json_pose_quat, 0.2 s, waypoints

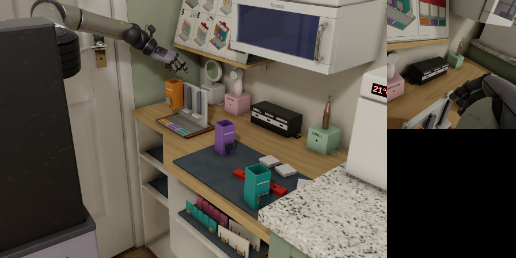R 339 -626 952, 15 -52 -84, -92 -39 8, 39, tips 12 4 104, 13 75 105, 5 36 62, -8 34 55. Base. Camera -837 43 1365, 77 -48 -43, -53 -85 -1
{"arm": {"position": [0.339, -0.626, 0.952], "rotation": [0.185, 0.806, -0.521, 0.213], "gripper": 0.039, "thumb": [0.012, 0.004, 0.104], "index": [0.013, 0.075, 0.105], "middle": [0.005, 0.036, 0.062], "ring": [-0.008, 0.034, 0.055]}, "base": [0.000, 0.000, 0.000]}

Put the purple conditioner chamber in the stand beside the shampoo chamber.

{"arm": {"position": [0.316, -0.626, 0.945], "rotation": [0.157, 0.871, -0.432, 0.176], "middle": [0.005, 0.036, 0.063]}}
